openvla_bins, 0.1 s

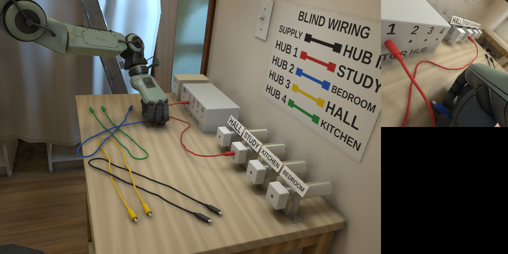R -124 -12 1089, -10 90 43, 65 39 -65, 9, tips 22 36 129, 24 76 130, 8 52 89, -14 49 79. Base. Camera 1315, 11 -89 -44

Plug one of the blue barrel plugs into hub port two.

128 128 128 128 128 128 18 128 130 128 128 127 128 128 128 128 128 128 128 128 128 128
